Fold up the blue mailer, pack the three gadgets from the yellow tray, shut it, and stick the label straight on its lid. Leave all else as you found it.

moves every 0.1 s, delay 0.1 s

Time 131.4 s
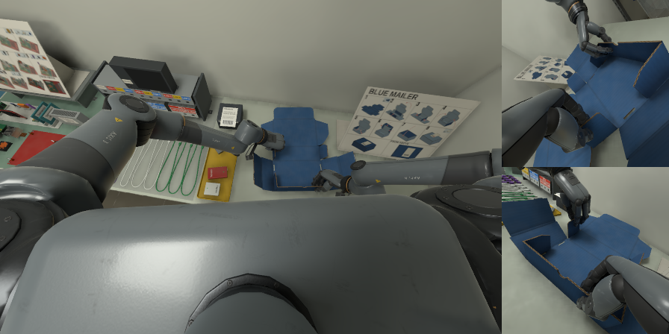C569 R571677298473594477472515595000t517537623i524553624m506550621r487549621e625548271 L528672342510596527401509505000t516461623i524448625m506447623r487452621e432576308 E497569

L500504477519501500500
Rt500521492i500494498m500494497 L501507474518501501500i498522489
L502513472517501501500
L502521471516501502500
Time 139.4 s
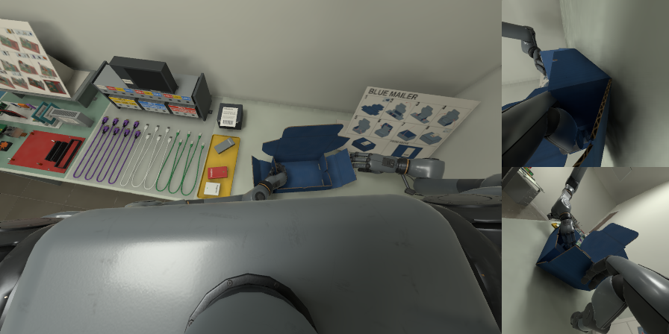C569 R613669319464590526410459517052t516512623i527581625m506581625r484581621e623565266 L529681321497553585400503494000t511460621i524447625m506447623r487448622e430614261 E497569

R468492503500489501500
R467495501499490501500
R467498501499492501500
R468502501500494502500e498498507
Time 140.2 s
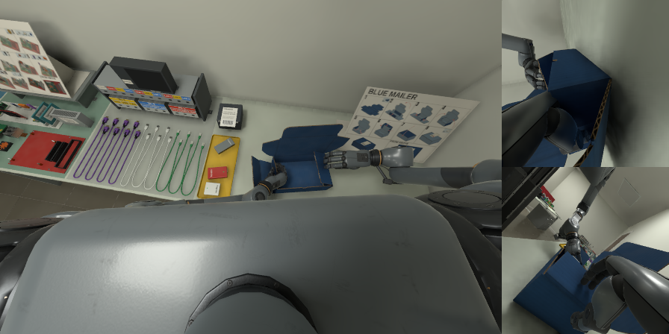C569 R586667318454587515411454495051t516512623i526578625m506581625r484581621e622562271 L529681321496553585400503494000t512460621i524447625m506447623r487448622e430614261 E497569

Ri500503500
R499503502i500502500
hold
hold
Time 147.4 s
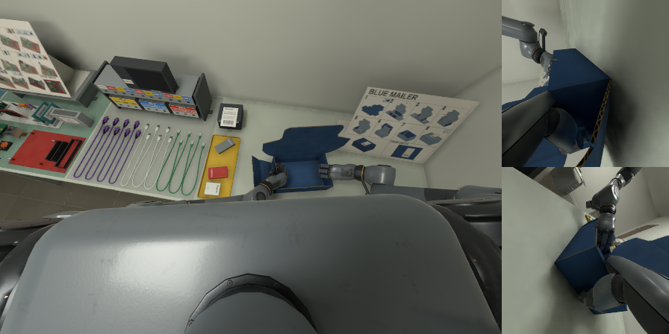C569 R588687318483588544401484495006t518548622i526569623m506571624r485573622e623570261 L529681321496553584400503494000t512460621i524447625m506447623r487448622e432614261 E497569

R505509499506498502500
R505509498507498502500
R505510498508498502500
R505510497509498502500
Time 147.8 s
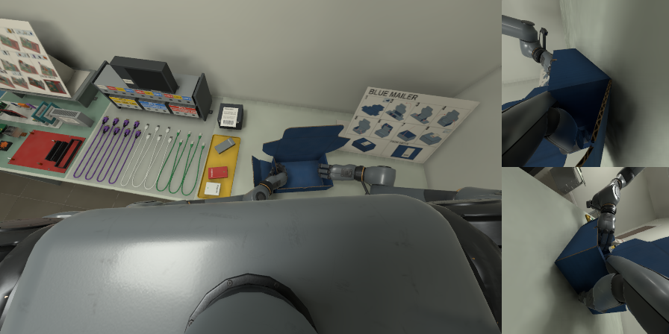C569 R588687318483587546402483495006t518548622i526569623m506571624r485573622e624571260 L529681321496554584400503494000t512460621i524447625m506447623r487448622e432614261 E497569

R506510497510498502500
R506510496510498502500
R506510495510498502500
R506511495509497502500
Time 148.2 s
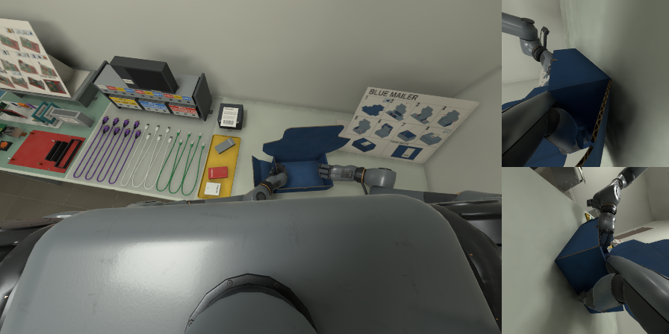C569 R588686319483584551402483495006t518547622i526569623m506571624r485573622e624571258 L530681321496554584400503494000t512460621i524447625m506447623r487448622e432614261 E497569

R506511495508497501500
hold
hold
hold
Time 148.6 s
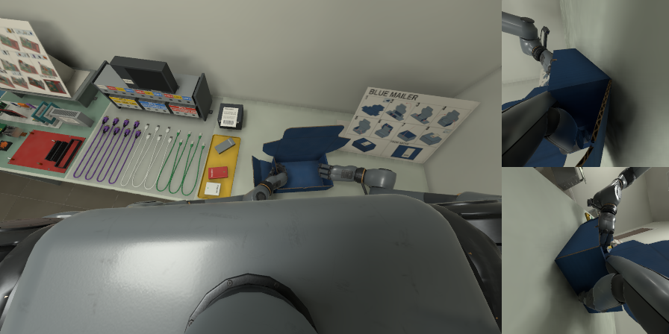C569 R588686319483584552402483495006t518547622i526569624m506571624r485573622e624571257 L530681321496554584400503493000t512460621i524447625m506447623r487448622e432614261 E497569

R505510495508497499500
R505509496508497494500
R504509496507497493500
hold
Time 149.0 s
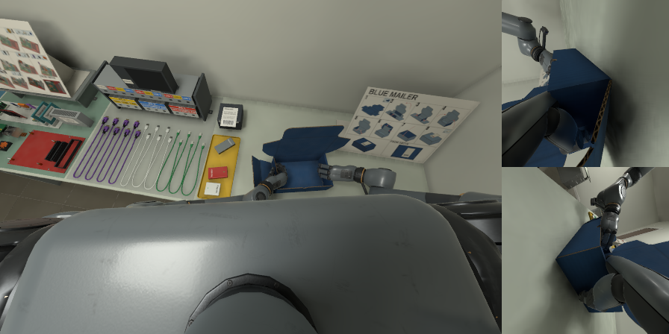C569 R588686319487584553401488494006t518549622i526570624m506572624r485574622e624570257 L529681321496554584400503494000t512460621i524447625m506447623r487448622e431614261 E497569

R503509496
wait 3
Lt505485495i499511496m500504499r500503499
R503509496 Lt499500500i500501500m500501500r500501500
Lt500501500i500499500m500499500r500499500
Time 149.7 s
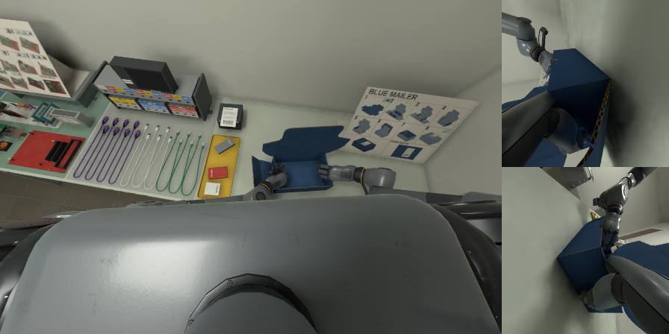C569 R588686319488584553401489493005t518550621i526570624m506572624r485574622e624570256 L529681321496554584400503494000t512461622i524446625m506447624r487448622e431614261 E497569

Lt500501500i500498500m500498500r500498500
L497511501t501501500i500497500m500497500r500497500
Lt501502500i500497500m500497500r500497500
Lt503509500i501487500m500491500r499490499
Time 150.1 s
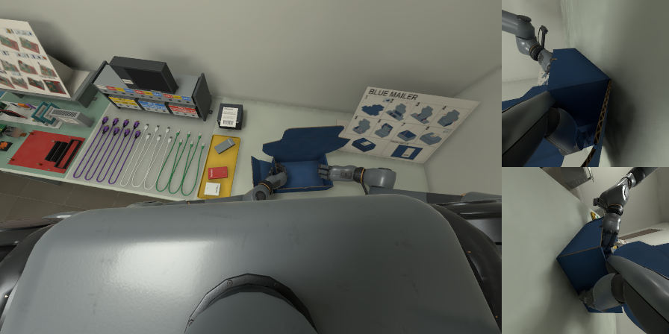C569 R588686319488584553401489493005t518550621i526570624m506572624r485574622e624569256 L529682321496556583400502493003t511463622i524444626m506444624r487445622e431614260 E497569

R503508497 Lt504515501i501485500m500487501r499487499
Lt504519501i501485499m500486500r498483500
Lt503519501i502484499m500485501r498483500
Lt501511500m500487500r499486500
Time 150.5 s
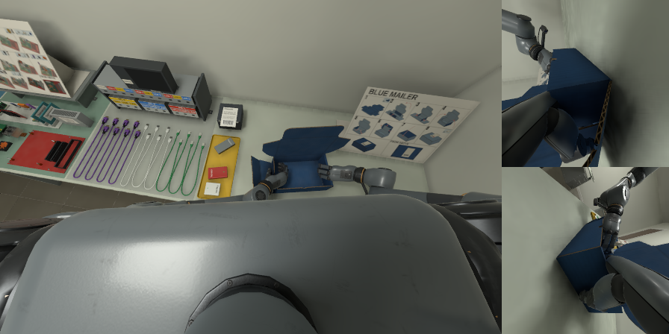C569 R588686319488584553401490493005t518550621i526570624m506572624r485573622e624569256 L529682321496556582400502493033t515479623i526429625m506431624r485430622e431614260 E497569

Lt501506501
Lm500495500
hold
hold
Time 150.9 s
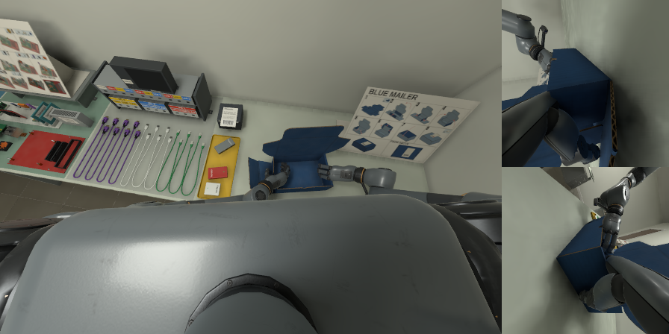C569 R588686319488584553401490493005t518550621i526570624m506572624r485573622e624569256 L529682321496556582400502493052t516487624i527419625m506420624r484419621e431614260 E497569

hold
hold
Lt501500499
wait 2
L497499501
L497480501
L497464500500500498500t499500500
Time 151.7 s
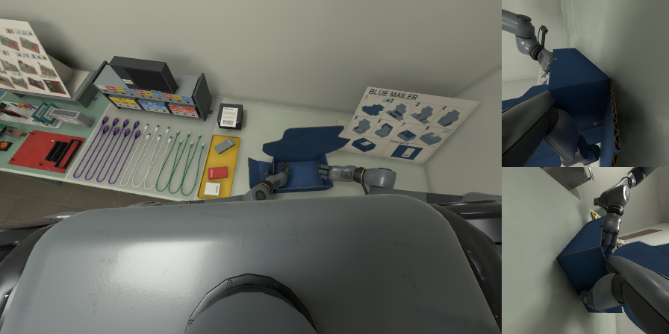C569 R588686318488584553401490493005t518550621i526570624m506572624r485573622e624569256 L528681321495556583400502493052t517487623i527419625m506419624r484419621e430614260 E497569

L495459497494497495500e479496493
L491463495490494494500e479495494
R501508497 L489469495487493494500
L488474495486493493500
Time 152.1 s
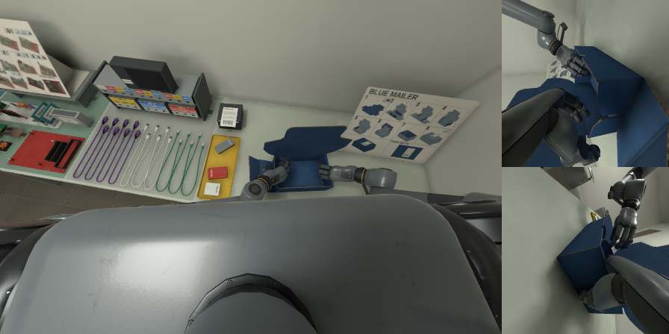C569 R589685318487583554401490493005t518549621i526570624m506572624r485573622e624569256 L525665319495563578401507488052t517487623i527419625m506419624r484419621e422612257 E497569

L487476495486492493500
L482479493486492493500
L476485492486492492500
L468492492487491491500
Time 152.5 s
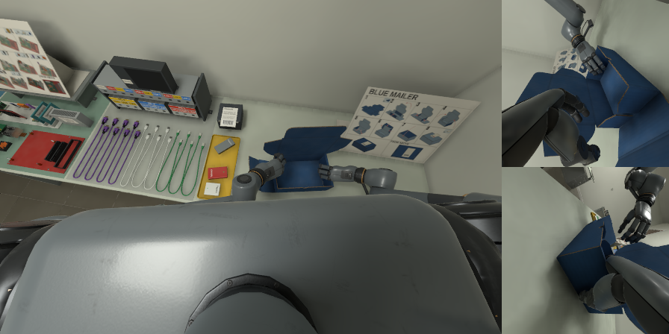C569 R589685318487583554401489493005t518549621i526570624m506572624r485573622e624569255 L518655316495579562404513475052t517487623i527419625m506419624r484419621e413609254 E497569

R501508497 L462499490487491490500
L458502489488491490500e466478475
L457503489488490491500
L457506490488490491500
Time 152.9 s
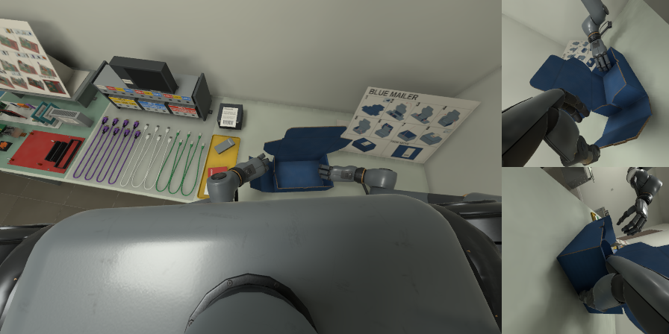C569 R589685318487583554401490493005t518549621i526570624m506572624r485573622e624569255 L502654311501589545411521460052t517487623i527419625m506419624r484419621e400602245 E497569

L458509489488491490500
L468520491491495491500
L485538496496499494500
L500549500501503495500
